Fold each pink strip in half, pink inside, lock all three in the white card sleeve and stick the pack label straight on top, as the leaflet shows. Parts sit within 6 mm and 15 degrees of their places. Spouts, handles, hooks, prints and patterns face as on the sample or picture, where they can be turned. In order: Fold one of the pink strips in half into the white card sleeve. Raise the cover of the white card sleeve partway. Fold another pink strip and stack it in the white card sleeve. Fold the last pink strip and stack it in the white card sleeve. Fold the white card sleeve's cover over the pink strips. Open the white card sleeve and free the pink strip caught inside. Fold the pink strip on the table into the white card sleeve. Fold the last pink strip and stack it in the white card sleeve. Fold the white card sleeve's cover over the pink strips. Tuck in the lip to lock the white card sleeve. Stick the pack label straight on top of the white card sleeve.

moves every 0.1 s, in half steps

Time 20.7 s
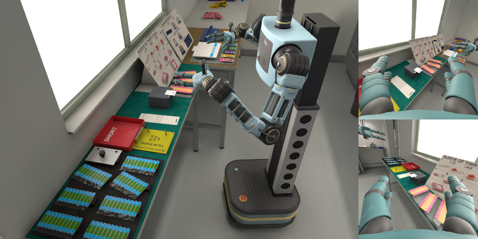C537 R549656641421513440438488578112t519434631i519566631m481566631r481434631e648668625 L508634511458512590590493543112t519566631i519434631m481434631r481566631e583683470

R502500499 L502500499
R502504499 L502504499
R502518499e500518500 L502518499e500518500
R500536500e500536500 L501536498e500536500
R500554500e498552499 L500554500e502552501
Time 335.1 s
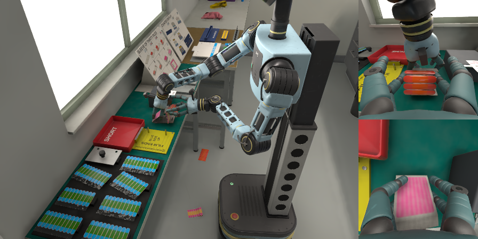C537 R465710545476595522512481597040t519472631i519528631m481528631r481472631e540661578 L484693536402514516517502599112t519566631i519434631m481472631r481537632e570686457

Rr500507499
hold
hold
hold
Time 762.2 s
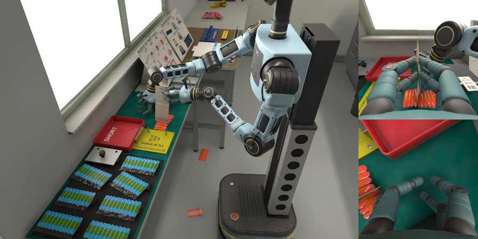C537 R449713551472595485429490569012t518502626i519530631m481511631r481421624e537657582 L478673532406516531532500595000t519505629i519494630m481497630r481508630e573686456

Rm500502501
hold
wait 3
Rm500503501
Rm500503500
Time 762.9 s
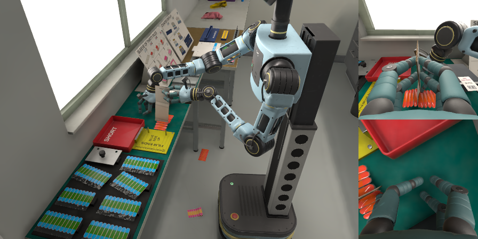C537 R449713551472595485429490569012t518502626i519530631m481511631r481421624e537657582 L478673532406516531532500595000t519505629i519494630m481497630r481508630e573686456

hold
R501514498 L502500499501500502500
L505500497
R502516499m500499500 L505500497501500504500
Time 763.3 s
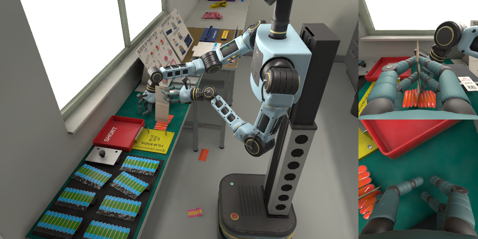C537 R449713551473595485429491569012t518502626i519530631m481512631r481421624e537657582 L478673532406515531532500595000t519505629i519494630m481497630r481508630e573686456

L505498497e500500492
Rm500497501 L505498497501500504500
R500516500m500496501 L505498497
R500518500m500494501 L505500497503500503500
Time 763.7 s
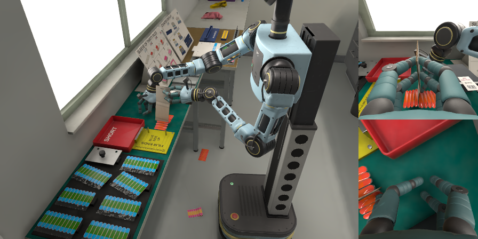C537 R449713551472595485429490569012t518502626i519530631m481512631r481420624e537657582 L479673532406514531532500595000t519505629i519494630m481497630r481508630e574686455

Rm500494500 L505500497503500503500
R501520498m500494499 L505500497
Rm500495498 L505500497501500504500
Rm500496497 L505500497
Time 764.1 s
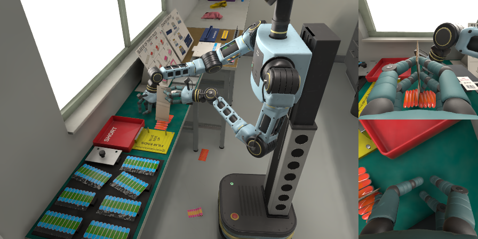C537 R449713551471595486429489569012t518502626i519530631m481510632r481419623e537657582 L479673532406512531532500595000t519505629i519494630m481497630r481508630e575686455

R503522497m500498497
Rm500499497
Rm500500498
Rm500501500
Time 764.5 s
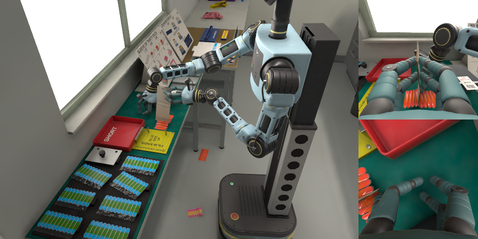C537 R449714551473595485429491569012t518502626i519530631m481510629r481418623e537657582 L480673532406511531532500595000t519505629i519494630m481497630r481508630e575686455

Rm500503502
Rm500502503
Rm500499503
Rm500498503
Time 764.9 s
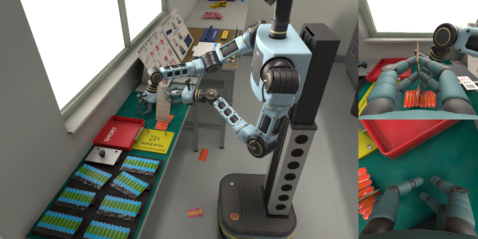C537 R449713551473595485429491569012t518502626i519530631m481510630r481419623e537657582 L480673532406511531532500595000t519505629i519494630m481497630r481508630e575686455

Rm500498502
Rm500500503
Rm500502502
Rm500504502
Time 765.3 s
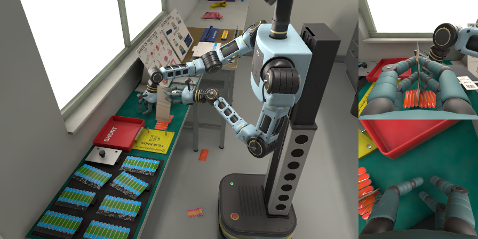C537 R449713551472595486429489569012t518502626i519530631m481509631r481419623e537657582 L480673532406511531532500595000t519505629i519494630m481497630r481508630e575686455

Rm500506501
Rm500508501
Rm500509501
Rm500510501
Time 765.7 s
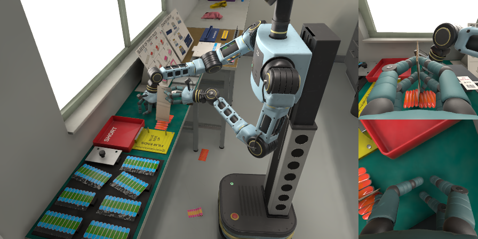C537 R449713551472595485429490569012t518502626i519530631m481510630r481419623e537657582 L480673532406511531532500595000t519505629i519494630m481497630r481508630e575686455

Rm500511502
hold
Rm500509504
Rm500504503
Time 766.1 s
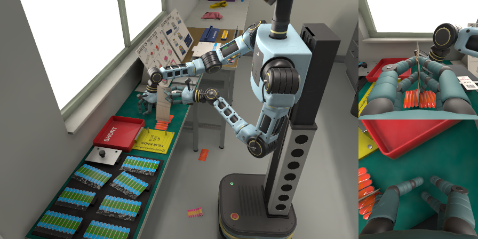C537 R449713551473595484428491569012t518502626i519530631m481513630r481419623e537657582 L480673532406511531532500595000t519505629i519494630m481497630r481508630e575686455

Rm500499503
Rm500496502
Rm500494501
Rm500494501
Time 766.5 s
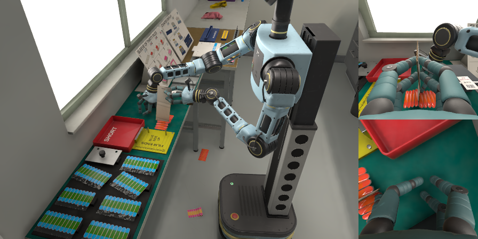C537 R449713551472595486429489569012t518502626i519530631m481511632r481419623e537657582 L480673532406511531532500595000t519505629i519494630m481497630r481508630e575686455

Rm500494500
hold
Rm500495498
Rm500496497
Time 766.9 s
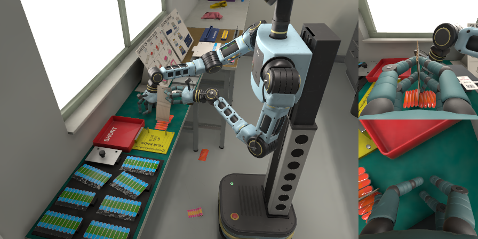C537 R449713551471595486429488569012t518502626i519530631m481510632r481418623e537657582 L480673532406511531532500595000t519505629i519494630m481497630r481508630e575686455

Rm500498497
Rm500499497
hold
hold
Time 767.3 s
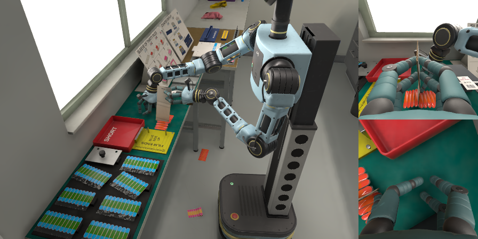C537 R449714551472595485429490569012t518502626i519530631m481511629r481418623e537657582 L480673532406511531532500595000t519505629i519494630m481497630r481508630e575686455

R502518499m500499501
Rm500498502
Rm500495502
Rm500493501
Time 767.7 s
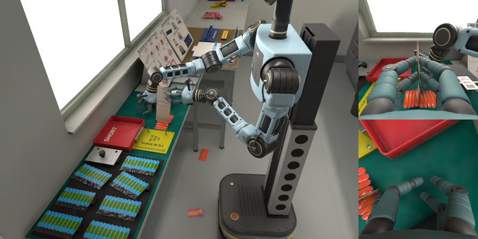C537 R449713551472595485429490569012t518502626i519530631m481511630r481418623e537657582 L480673532406511531532500595000t519505629i519494630m481497630r481508630e575686455

Rm500493501
Rm500494501
Rm500496500
Rm500497500
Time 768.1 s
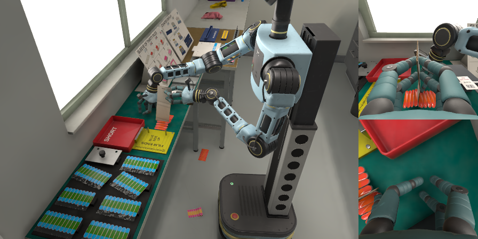C537 R449713551471595486429488569012t518502626i519530631m481509632r481418623e537657582 L480673532406511531532500595000t519505629i519494630m481497630r481508630e575686455

Rm500499498
Rm500501498
Rm500503498
Rm500503498
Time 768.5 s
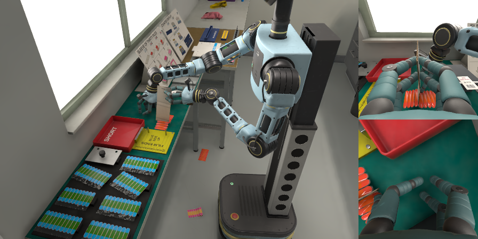C537 R449713551472595485429490569012t518502626i519530631m481510630r481418623e537657582 L480673532406511531532500595000t519505629i519494630m481497630r481508630e575686455

Rm500503499
Rm500503501
Rm500501503
Rm500496502
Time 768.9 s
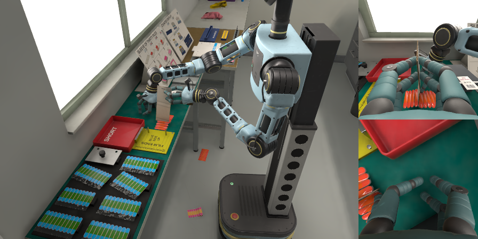C537 R449714551473595484428491569012t518502626i519530631m481512629r481418623e537657582 L480673532406511531532500595000t519505629i519494630m481497630r481508630e575686455

Rm500492501
Rm500492501 Lt501477485i499540462m499536469r499460464
hold
Rm500494501
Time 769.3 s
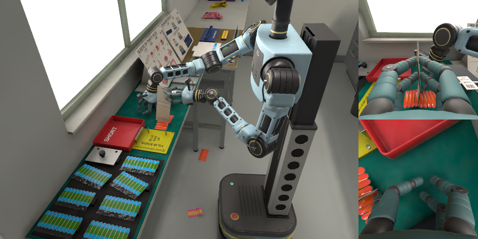C537 R449713551471595486429489569012t518502626i519530631m481509631r481418623e537657582 L480673532406511531532500595000t519505629i519494629m481497630r481508630e575686455

Rm500496500
Rm500497500
Rm500499498
Rm500501498
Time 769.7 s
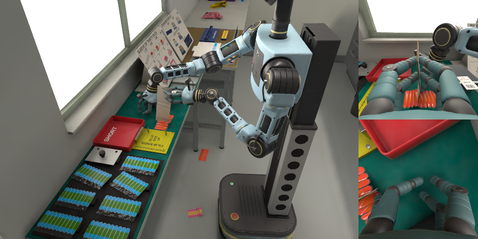C537 R449713551471595486429488569012t518502626i519530631m481509632r481418623e537657582 L480673532406511531532500595000t520505629i519494629m481497630r481508630e575686455

Rm500504498
Rm500504498
hold
Rm500503502
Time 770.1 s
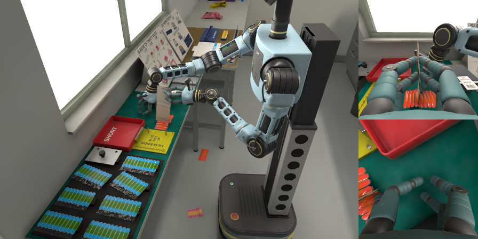C537 R449714551473595484429491569012t518502626i519530631m481512629r481418623e537657582 L480673532406511531532500595000t520505629i519494629m481497630r481508630e575686455

Rm500500503
Rm500495502
Rm500492501
Rm500492501
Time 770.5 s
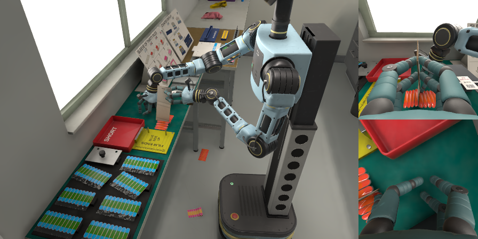C537 R449713551472595485429490569012t518502626i519530631m481511631r481418623e537657582 L480673532406511531532500595000t520505629i519494629m481497630r481508630e575686455

hold
Rm500494501
Rm500496500
Rm500497499
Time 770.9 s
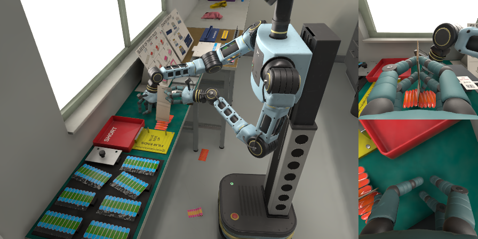C537 R449713551471595486429488569012t518502626i519530631m481509632r481418623e537657582 L480673532406511531532500595000t520505629i519494629m481497630r481508630e575686455

Rm500499498
Rm500502498
Rm500503498
Rm500503498
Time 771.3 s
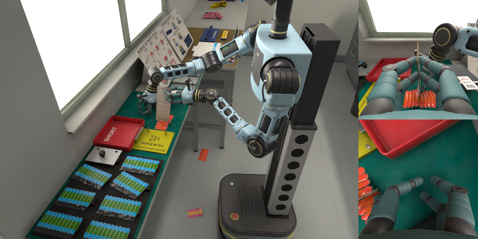C537 R449713551472595485429490569012t518502626i519530631m481511630r481418622e537657582 L480673532406511531532500595000t520505629i519494629m481497630r481508630e575686455

Rm500503500
Rm500502502
Rm500500503
Rm500495502
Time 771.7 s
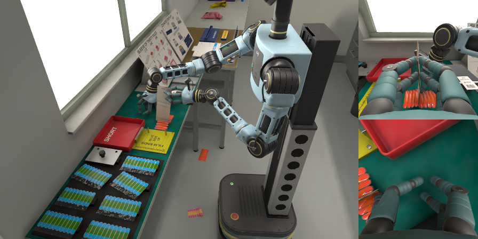C537 R449714551473595485429491569012t518502626i519530631m481512630r481418623e537657582 L480673532406511531532500595000t520505629i519494629m481497630r481508630e575686455

Rm500492501
Rm500492501
Rm500493501
Rm500494500
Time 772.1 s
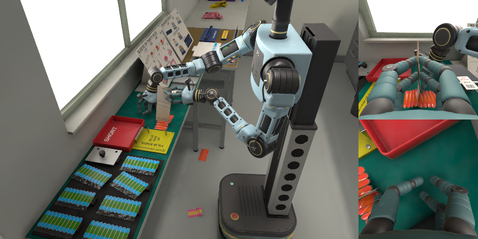C537 R449713551471595486429489569012t518502626i519530631m481509632r481418623e537657582 L480673532406511531532500595000t520505629i519494629m481497630r481508630e575686455

Rm500496499
Rm500498498
Rm500500497
Rm500502498
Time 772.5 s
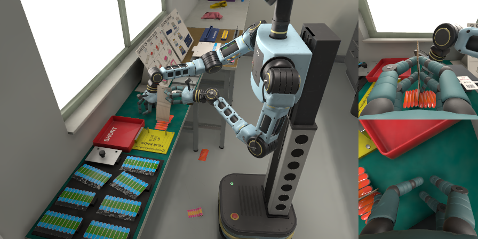C537 R449713551472595486429489569012t518502626i519530631m481510631r481418622e537657582 L480673532406511531532500595000t520505629i519494629m481497630r481508630e575686455

Rm500502498
Rm500503500
Rm500486493
Rm500484493
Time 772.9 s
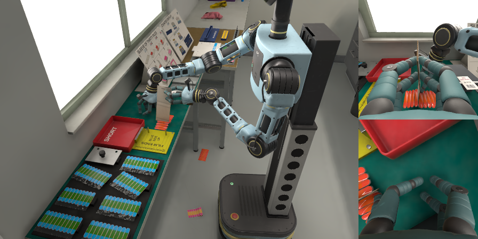C537 R449714551473595485429491569012t518502626i519530631m481511629r481418622e537657582 L480673532406511531532500595000t520505629i519494629m481497630r481508630e575686455

Rm500485493
hold
hold
Lt499476486i500540463
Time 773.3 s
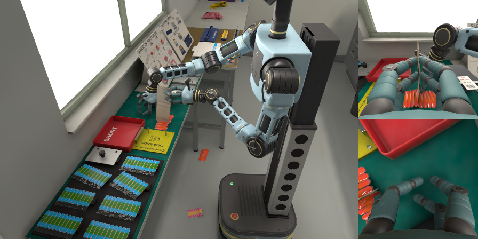C537 R449714551473595484429492569012t518502626i519530631m481496622r481418623e537657582 L480673532406511531532500595000t520505629i519494629m481497630r481508630e575686455

Rm500499499
hold
hold
hold
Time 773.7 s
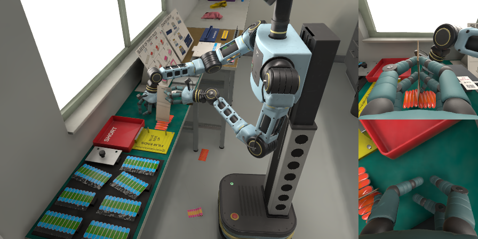C537 R449714551473595484429492569012t518502626i519530631m481496621r481418623e537657582 L480673532406511531532500595000t519506630i519495629m481497630r481508630e575686455

hold
hold
hold
L503500497501500502500
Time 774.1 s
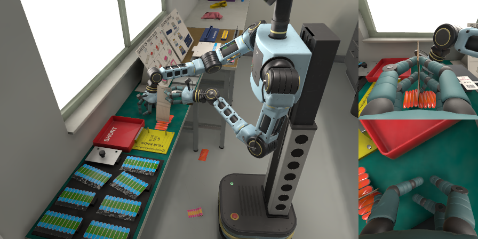C537 R449714551473595484429492569012t518502626i519530631m481496621r481418623e537657582 L480673532406511531532500595000t519506630i519495629m481497630r481508630e575686455

hold
L505500497503500505500t500475484i500539463
L505498497
L507498498503500505500
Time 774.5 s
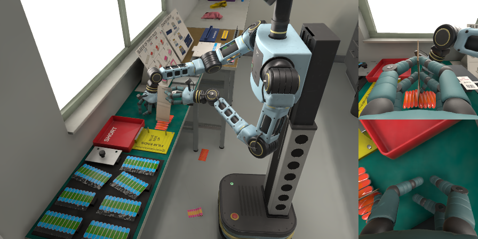C537 R449714551473595484429492569012t518502626i519530631m481496621r481418623e537657582 L480673531406510532532500595000t519506630i519495629m481497630r481508630e576686454

L507498498501500504500
L507498498500500506500
L507498496
L506498495503500505500
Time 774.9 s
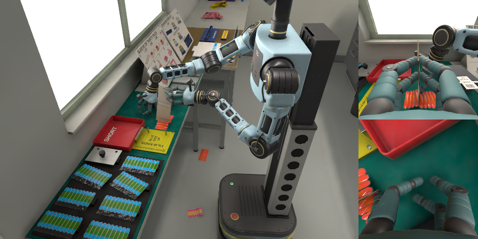C537 R449714551473595484429492569012t518502626i519530631m481496621r481418622e537657582 L481673531405508532532500595000t519506630i519495629m481497630r481508630e578686454

L506498495503500505500
L506498495503500505500
L507498498503500505500
L507498498503500505500
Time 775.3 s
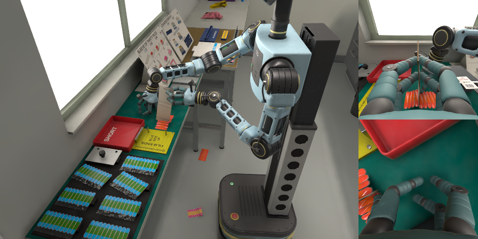C537 R449714551473595484428492569012t518502626i519530631m481496621r481417622e537657582 L482673531405505532532499595000t519506630i519495629m481497630r481508630e579686453

L507498498502500507500
L506498495
L506498495502500507500
hold
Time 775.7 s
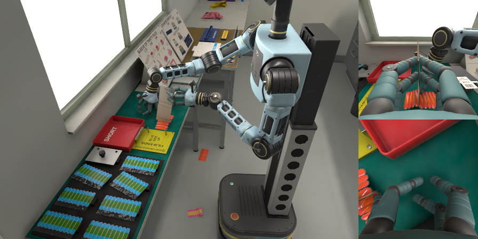C537 R449714551473595484428492569012t518502626i519530631m481496621r481417622e537657582 L483673530405503532532500595000t519506630i519495629m481497630r481508630e580687453

hold
hold
hold
hold
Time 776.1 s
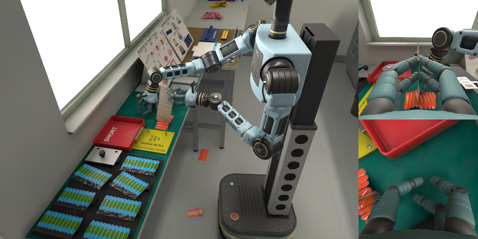C537 R449714551473595484428492569012t518502626i519530631m481496621r481417622e537657582 L483673530405502532532500595000t519506630i519495629m481497630r481508630e581687453

hold
hold
hold
hold
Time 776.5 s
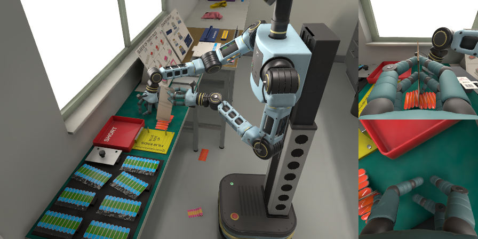C537 R449714551473595484428492569012t518502626i519530631m481496621r481417622e537657582 L483673530405502532532500595000t519506630i519495629m481497630r481508630e581687453

hold
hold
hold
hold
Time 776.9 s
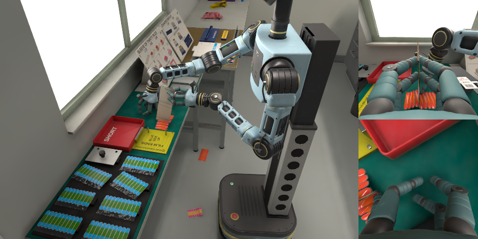C537 R449714551473595484428492569012t518502626i519530631m481496621r481417622e537657582 L483673530405502532532500595000t519506630i519495629m481497630r481508630e581687453

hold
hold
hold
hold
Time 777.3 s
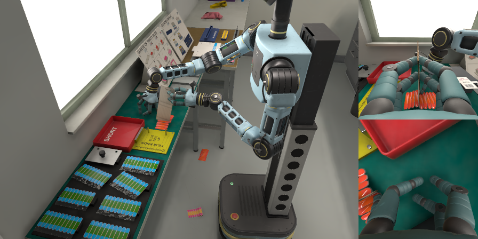C537 R449714551473595484428492569012t518502626i519530631m481496621r481417622e537657582 L483673530405502532532500595000t519506630i519495629m481497630r481508630e581687453

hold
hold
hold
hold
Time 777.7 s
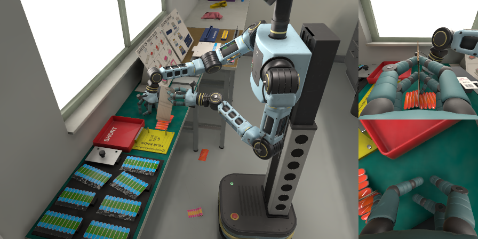C537 R449714551473595484428492569012t518502626i519530631m481496621r481417622e537657582 L483673530405502532532500595000t519506630i519495629m481497630r481508630e581687453

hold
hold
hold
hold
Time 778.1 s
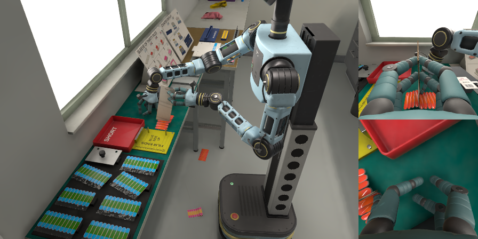C537 R449714551473595484428492569012t518502626i519530631m481496621r481417622e537657582 L483673530405502532532500595000t519506630i519495629m481497630r481508630e581687453

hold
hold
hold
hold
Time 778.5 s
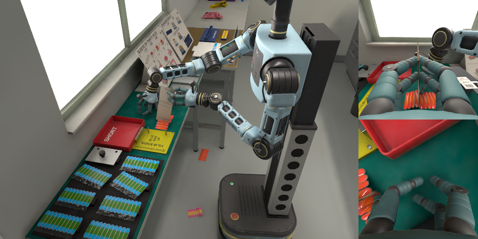C537 R449714551473595484428492569012t518502626i519530631m481496621r481417622e537657582 L483673530405502532532500595000t519506630i519495629m481497630r481508630e581687453

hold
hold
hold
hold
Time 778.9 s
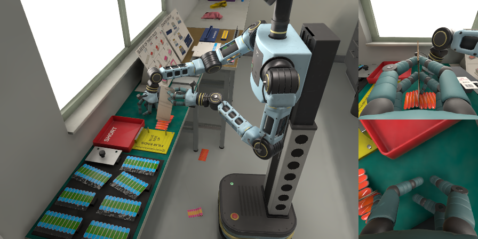C537 R449714551473595484429492569012t518502626i519530631m481496621r481417622e537657582 L483673530405502532532500595000t519506630i519495629m481497630r481508630e581687453

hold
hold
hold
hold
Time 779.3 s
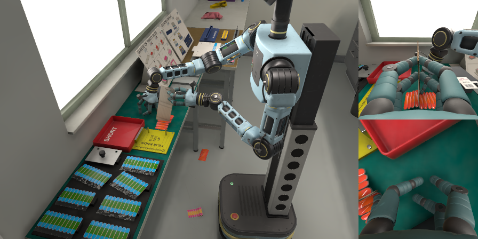C537 R449714551473595484428492569012t518502626i519530631m481496621r481417622e537657582 L483673530405502532532500595000t519506630i519495629m481497630r481508630e580687453

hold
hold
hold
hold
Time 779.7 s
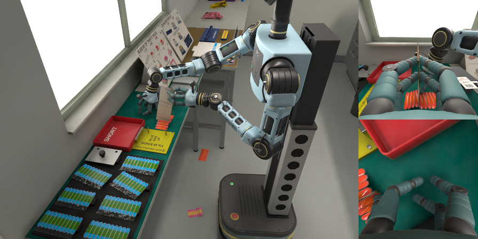C537 R449714551473595484429492569012t518502626i519530631m481496621r481417622e537657582 L483673530405502532532500595000t519506630i519495629m481497630r481508630e580687453

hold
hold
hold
Lt500474483i500539464r500460465
